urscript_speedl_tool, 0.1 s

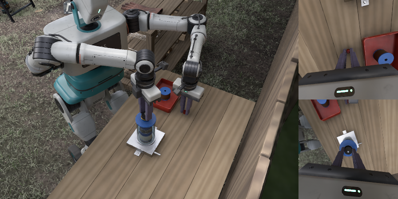R -13 832 675, 0 100 0, 53 0 -85, 32. L 167 1002 830, 0 100 0, -85 0 53, 15. Base. Camera 1819, 0 74 67, 100 0 0

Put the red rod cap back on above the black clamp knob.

speedl(in_tool([0.000, 0.000, 0.000, 0.00, 0.00, -0.52]), a=5) # right
rq_move(167) # right
speedl(in_tool([0.000, 0.000, -0.020, 0.00, 0.00, 0.00]), a=5) # left
rq_move(255) # left
set_base([0.000, 0.000, 0.00])
